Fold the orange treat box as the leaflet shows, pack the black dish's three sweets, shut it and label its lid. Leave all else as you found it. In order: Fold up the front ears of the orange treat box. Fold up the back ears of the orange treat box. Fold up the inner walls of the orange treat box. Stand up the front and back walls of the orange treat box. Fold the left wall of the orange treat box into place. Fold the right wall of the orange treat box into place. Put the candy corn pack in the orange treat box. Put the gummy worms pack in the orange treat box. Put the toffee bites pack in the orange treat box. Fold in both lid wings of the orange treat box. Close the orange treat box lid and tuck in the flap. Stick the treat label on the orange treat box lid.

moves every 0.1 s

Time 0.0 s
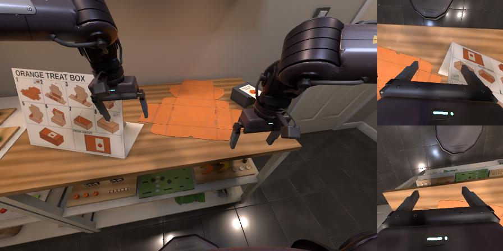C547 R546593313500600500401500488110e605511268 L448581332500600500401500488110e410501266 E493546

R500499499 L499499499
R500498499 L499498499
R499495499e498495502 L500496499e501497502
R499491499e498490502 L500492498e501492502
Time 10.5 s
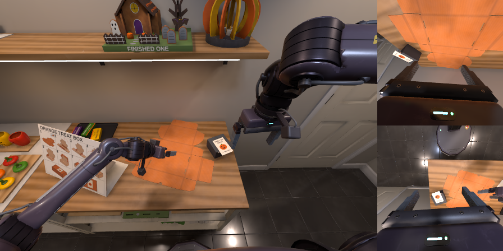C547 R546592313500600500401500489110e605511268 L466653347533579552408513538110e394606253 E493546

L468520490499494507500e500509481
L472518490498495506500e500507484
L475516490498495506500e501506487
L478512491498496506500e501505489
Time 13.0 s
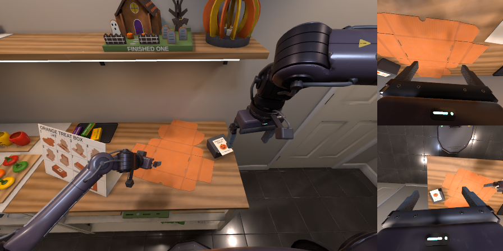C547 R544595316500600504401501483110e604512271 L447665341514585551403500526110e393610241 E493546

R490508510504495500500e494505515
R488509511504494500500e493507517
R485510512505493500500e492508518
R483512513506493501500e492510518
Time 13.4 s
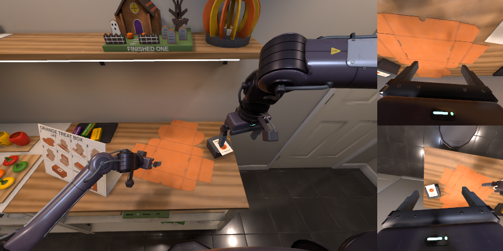C547 R539599321500600509403502476110e601515277 L447665341514585551403500526110e393610241 E493546

R480513514506493502500e492512520
R477514514507492502500e492515521
R475515514507491503500e492518521
R472516514507492504500e491521522
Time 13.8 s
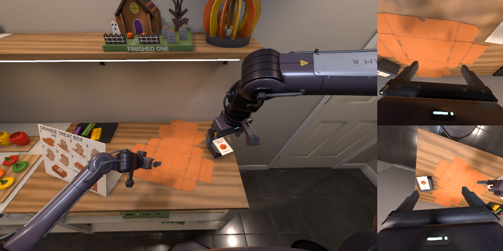C547 R528606329494598519407502463110e598521286 L447665341514585551403500526110e393610241 E493546

R470516514508493504500e490523522
R468516512508493505500e490526521
R466516511508493506500e491529520
R465515510508494507500e492531518
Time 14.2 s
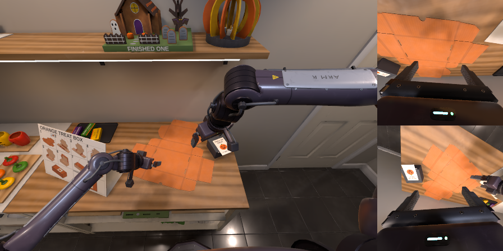C547 R513614335484594530411500453110e594532295 L447665341514585551403500526110e393610240 E493546

R464515508508495508500e492534516
R465515507507497508500e490537515
R466514507507499509500e491538512
R468513507507500509500e492541510
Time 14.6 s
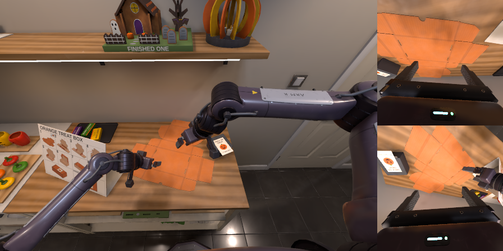C547 R499620338473589537414495450110e590548301 L447665341514585551403500526110e393610240 E493546

R472512506507502509500e493542505
R475512506506504508500e491543503
R479512506505506508500e492543500
R484513506505507507500e494543496
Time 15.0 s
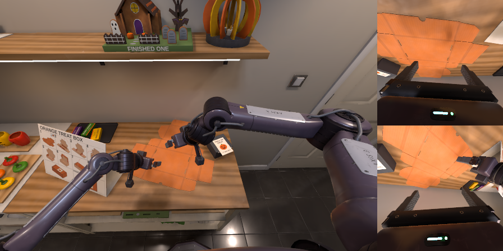C547 R487626342465581548411488455110e586566302 L447665340514585551403500526110e393610240 E493546

R490514506504509506500e494543492
R495515505503510505500e494541489
R500516505503511504500e495539487
R505518504502513503500e495538484
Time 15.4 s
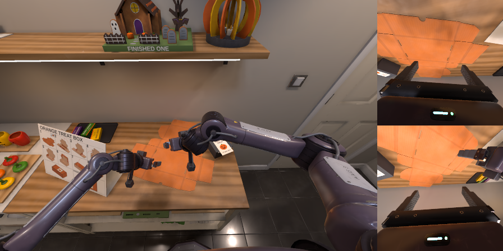C547 R486633345468576557406484469110e584584298 L447665340514585551403500526110e393610240 E493546

R509520503500513502500e495536482
R513521502499513500500e496533481 L501499499
R517523500499514499500e496531479
R520523497499514498500e497528479
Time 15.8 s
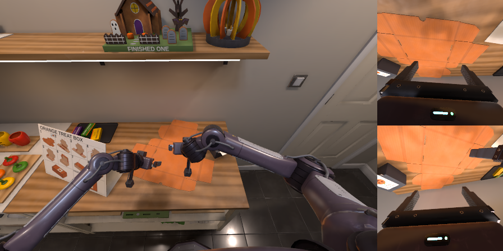C547 R492644346481577561402483490110e582599289 L448665341514585551403500526110e393610240 E493546

R522524495498513497500e497525479
R523523494497512496500e497521479
R524523492496511496500e497518480
R523521491496510496500e498516482
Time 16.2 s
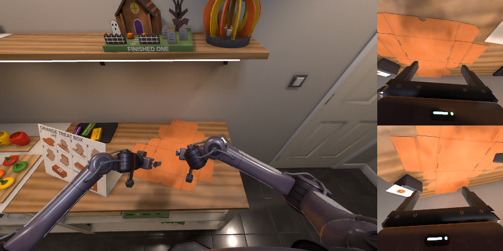C547 R502654344496581558401489508110e581609280 L447665341514585551403500526110e393610241 E493546

R522520490497510495500e498514483
R521518490497509495500e498512484
R519516490497507496500
R516513490497506497500
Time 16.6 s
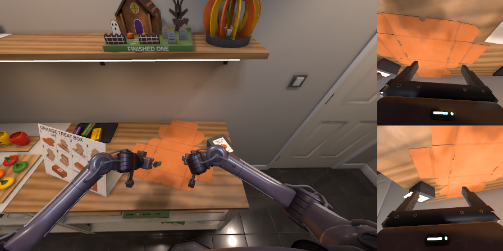C547 R509661340507583555402496520110e581615272 L447665341514585551403500526110e393610241 E493546

R514510492498505497500
R510507493498504498500
R507504495
R503502497499501499500
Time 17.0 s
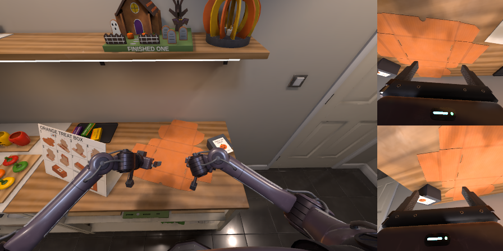C547 R514665337513585551403499526110e581617269 L447665341514585551403500526110e393611241 E493546

hold
hold
hold
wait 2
R501498498
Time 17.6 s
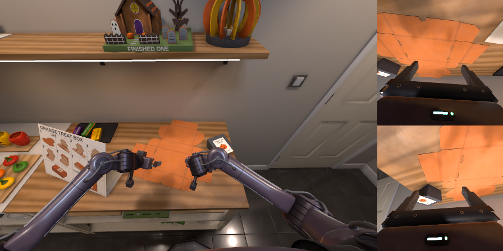C547 R514665337514585551403500526110e580617268 L447665341514585551403500526110e393610241 E493546

hold
hold
hold
R501523499494500502460 L501523499493500502460
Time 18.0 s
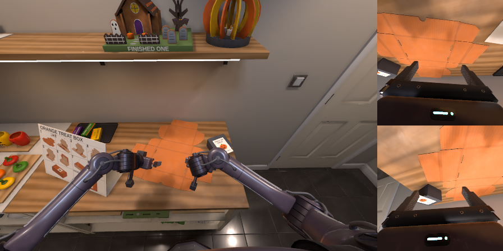C547 R514666337513586550403500526110e580618268 L447666341514585550403500526110e393611241 E493546

R502547499487500504460 L501547499486500504460
R503556500484500505460 L503555501484501505460
R502554500484500505500 L502553501485501505500
R502546499489500503460 L501545498489500503500
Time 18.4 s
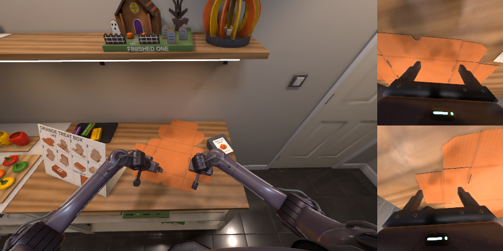C547 R515690337508595529404500526082e576618269 L448690341508595529404500527090e404614251 E493546

R502534498494500502467 L502535496493499502460
R508518495497499501500 L508519493497499501473
R514505494499498500500 L514505490500498500500
R520502493500497500500 L517502488500497500500
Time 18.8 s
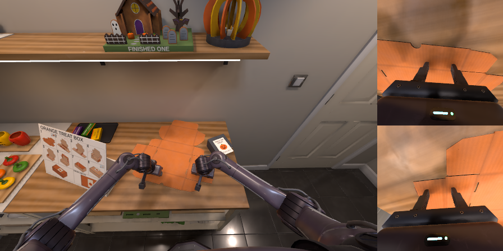C547 R518697336506597525403500524056e577618270 L452697339507597525403500524056e410616254 E493546

R521502494500497500500 L519502487500497501500
R520502495500497500500e516494499 L518502487500497500500
R519502495500497500500 L518502486500497500500
R518503495500496500500 L517502485500496500500
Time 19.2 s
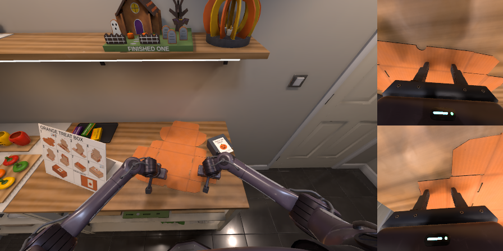C547 R525696335505596526402499520055e584616268 L459696334505596526402500519056e411618251 E493546

R517503495500495500500 L517502483499496500500
R517503494500495499500 L515502482499495501500
R516503495500494499500 L514502481500494501500
R514502495500494500500 L513502481500494500500
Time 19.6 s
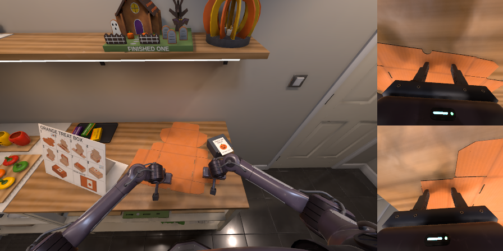C547 R531696333503596526401500511056e589613267 L465696327503596526401500511056e413621247 E493546

R512502496500494500500 L511502480499494500500e501503493
R510502497500493500500 L510502480499494500500
R509502498500493500500 L509502480500493500500
R507503498500492500500 L508502479500492501500
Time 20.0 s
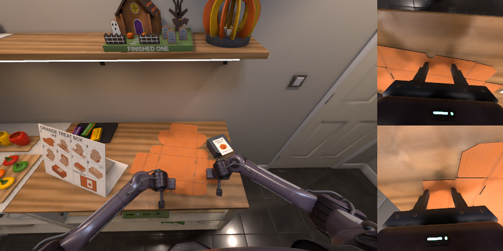C547 R534696333500596527400500501055e594611266 L469696319500596527400500501056e412622242 E493546

R506503498500491500500 L507502478499492500500
R504502498500491499500 L507502478499492500500
R502500498500492500515 L504500479499492500514
R499491492 L493490484
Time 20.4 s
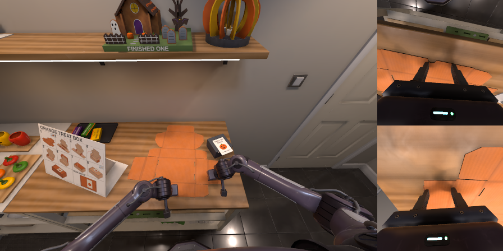C547 R534696332497596526401500490056e596609267 L471696312498597526400500490056e412623237 E493546

R495481484500498501500 L480480490500498499500
R490482476500499502500 L467482492501499498500
R488490471500500502500e507497493 L459491490501500498500e480491480
R486496468499500502500 L456496490500500498500e477488482
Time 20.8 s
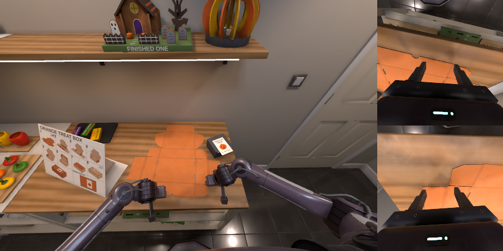C547 R530690321494596526401497488070e599607263 L456690307500596526401503488070e405621227 E493546

R487497472499500502500 L460497492500500497500
R493498482500500502500 L476498495
L492499498
R501500499
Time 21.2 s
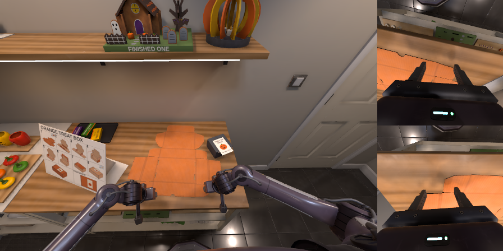C547 R528690315492596526401495488070e602607261 L448690306502596526401505489070e400618222 E493546

hold
hold
hold
R499499499 L499500499
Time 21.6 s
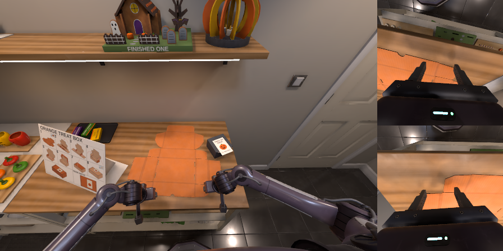C547 R528690315492596526401495488070e601607260 L447690306502597526401505488070e400618222 E493546

hold
hold
hold
R480505503500507498486 L506504520500507502486
R461510506500513496500 L511510540500513504500
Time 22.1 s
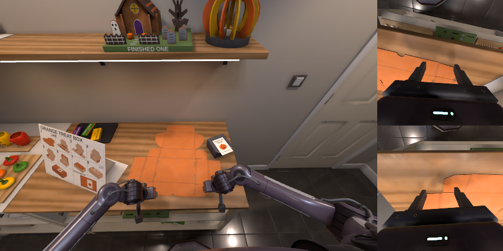C547 R524691317494596526400496492070e597610262 L448691309502597526400504493070e400619226 E493546

R462516506500512496500 L509516538500511504500
R476519504500508497500 L505519524500507502500
R489512499 L503512509500504501500
R498503496 L503502499
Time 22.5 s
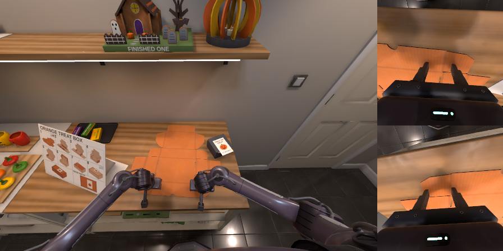C547 R513697318502596526400500506056e585617264 L452697321501597526400500505056e406620237 E493546

R504503495500498500500 L505502492500499500500
R508503495499496500500 L508502487500497500500
R510503495499495500500 L509503485500495500500
R511503495499495500500 L510503484500495500500
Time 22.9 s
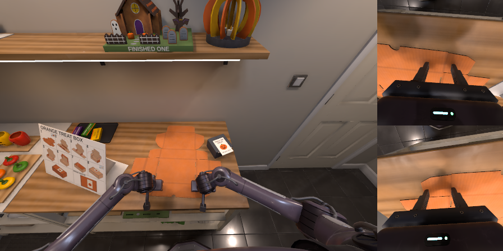C547 R515697317500596526400500501056e587616264 L454697318500596527400500500056e406620235 E493546

R512503495500495500500 L510503483499496500500
R512503495500495500500 L510503483499496500500
R512503495499495500500 L510503483499496500500
R511503495499495500500 L510503483499496500500
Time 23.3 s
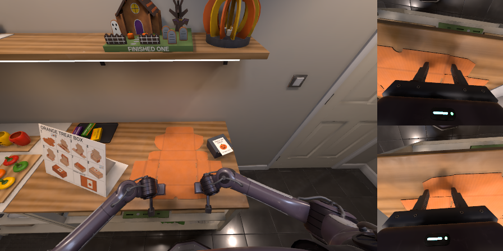C547 R518697317499596526400500495056e591614264 L457697314499596527400500495056e406621232 E493546

R511503495500495500500e510492503 L510503484499495500500
R511503496500496500500 L509503484499495500500
R508503497 L507503488
hold
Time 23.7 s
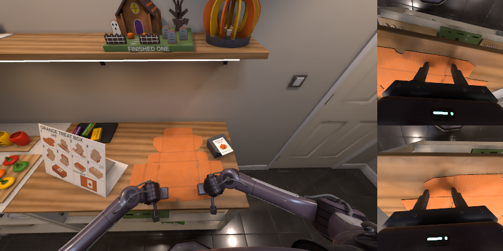C547 R521696316497596526401500489056e594611265 L460697309497596527401500488056e406621230 E493546

hold
hold
R505503497500497500500 L504503492499498500500
R508503497500495500500 L507503488499497500500
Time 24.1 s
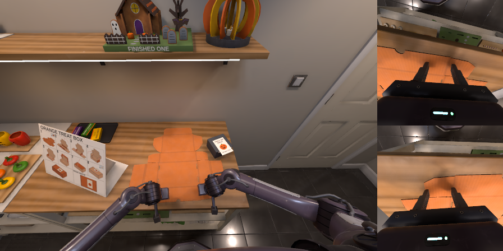C547 R522696315496596526401500486056e595611265 L461697308496596526401500486056e407622229 E493546

R509503497499495499500 L509503485499496500500
R510503498499496500500 L509503485499496500500
R509503498500496500500 L508503486499496500500
R508503497500496500500 L508503487499496500500
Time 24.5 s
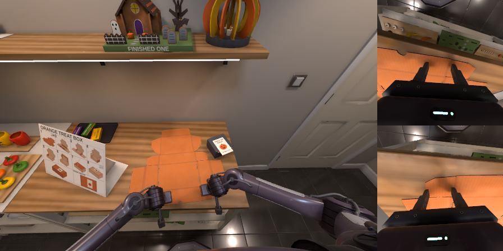C547 R524696315495596526402500481056e597609265 L464697303495596526402500480056e406622228 E493546

L505503490
R505502498499499500514 L500501494499499500514
R505493499499501501500 L487493499500502499500e495497493
R506485500500504502500 L472484504500504498500e492496486
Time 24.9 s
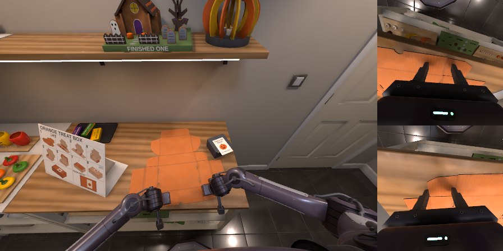C547 R526694315494597525402499481056e598608264 L461694302496597526402501481058e405621226 E493546

R504484500500506503500 L460483509501506497500
R503489500499507503500 L457490508501507496500
R501494500 L471495505
R501498500500501501500
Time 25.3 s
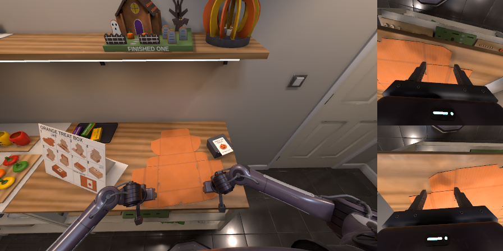C547 R527691315493597525401495488070e601607263 L447691306502596527401505488070e401618220 E493546

R501500500
hold
L501499500500500500500
hold
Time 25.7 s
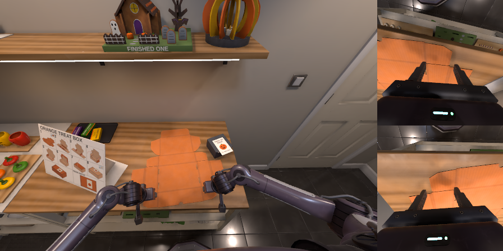C547 R527691315492596525401495488070e600606263 L447690306502596527401505488070e400618220 E493546

L499500499
hold
hold
R497512498500500499510 L506512498500499500510
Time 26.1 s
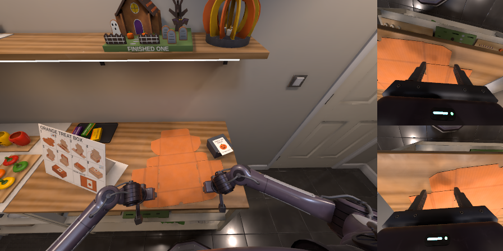C547 R527691316492596525401495488070e601606263 L447691306502596527401505488070e401618220 E493546

R493523498500499499500 L512522497
R491517498 L514517498
R492505498 L512505500
R493502498 L510501500500500499500
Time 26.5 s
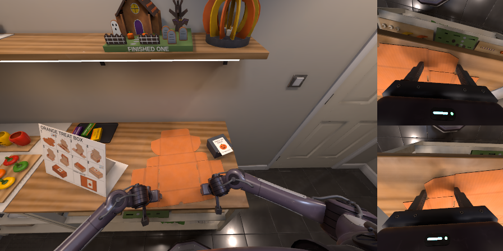C547 R525697316494597525401497488070e598609264 L451697306500597526401503487083e402619223 E493546

L510500500
R493502498 L510498500
L510495500501500497500
L508489500501500495500
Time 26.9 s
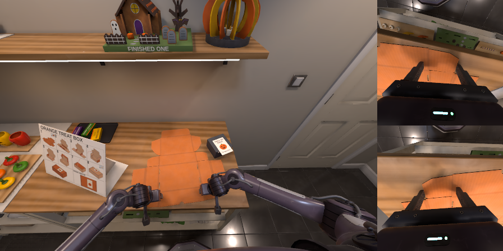C547 R524697315494597525401497487080e597610264 L452696306500597526401504487083e402620223 E493546

L509484500501500492493
L512479500502501489500
L515475501502501487483
L518475501502501486500e505503495
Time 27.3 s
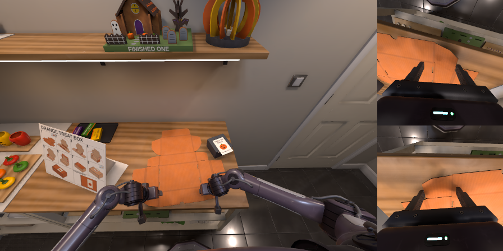C547 R524697316494597525401497488081e597610264 L453688306510596528402515487081e404620219 E493546

L523479501502501486473e505502497
L530487502501501487500
L534496503501501488487
L527499504502500493500
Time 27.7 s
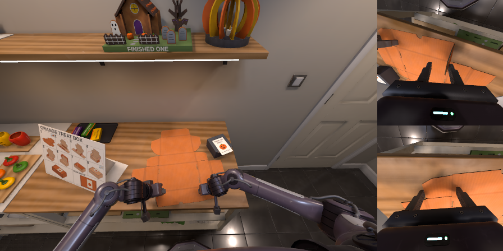C547 R523697315494597525401497488081e596610263 L464682307527592529406531488043e407622219 E493546

L526506502501500496492
L524515502500500500500
L520522502500500503500
L514525501500500505500
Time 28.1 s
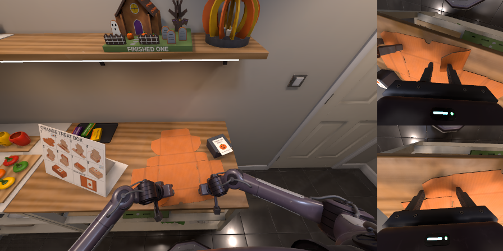C547 R523697315494597525401497488081e596610264 L473688309526592529406531488035e411624221 E493546

L509525500499500506500
L504516500499500504500
L499504499500500503515
L491493498500500506500
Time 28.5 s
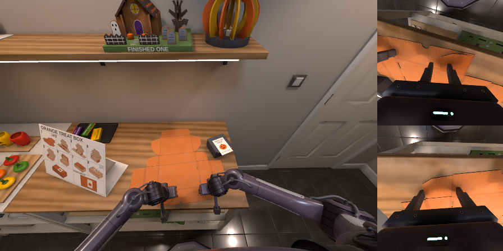C547 R523697315494597525401497488080e596610264 L475694309518594529403522488034e413625225 E493546

L481485496499500510500
L473493496498500512500
L472510495498500513500
L481518497499500509500
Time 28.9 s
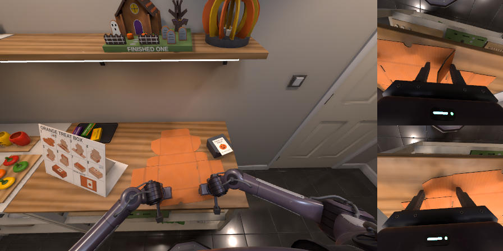C547 R523697315494597525401497488080e596610264 L465694307501596526401504487050e410624226 E493546

L493517499
L499510500
L500503499500500500500
L500502499
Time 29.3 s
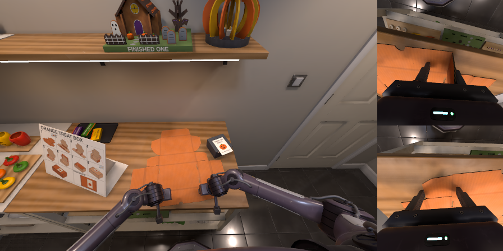C547 R523697315494597525401497488080e596610264 L464697308500596526401503487050e408623228 E493546

hold
hold
hold
R497501499500500502500
R496501499500500503500
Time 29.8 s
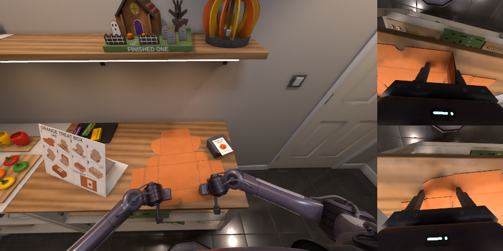C547 R523697315494597525401497488080e596610264 L464697308500596526401503487050e408623228 E493546

R495501498
R494501498
R494499498
R494496498
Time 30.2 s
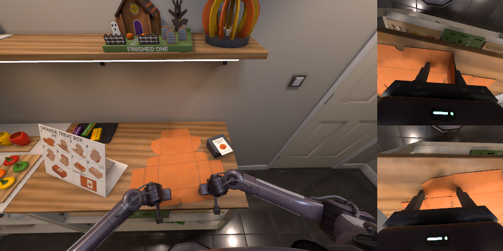C547 R523697315493596526401496488081e596610264 L464697307500597526401503487050e408623228 E493546

R493490498499500505500
R493484498499500507495 L501502499
R491479498499499510500
R488475497499499512485e513490499
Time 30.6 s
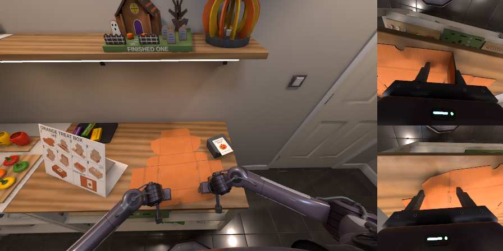C547 R522691315486596524401489488082e599608262 L464697307499597526401503487050e408623227 E493546

R485474497498500513500 Le499500505
R481477497498500514472
R474483495499499513500
R467492493499499511480
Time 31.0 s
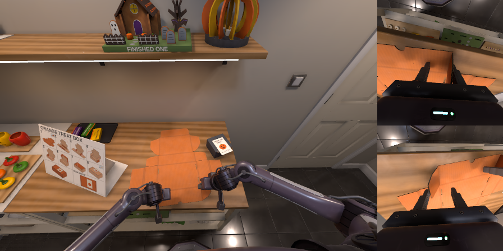C547 R515682314470593522405472488054e602605262 L463697308499596526401503487050e407622229 E493546

R471500497499500507500
R473507496499500504493
R476515496500500500500
R480522496501500497500
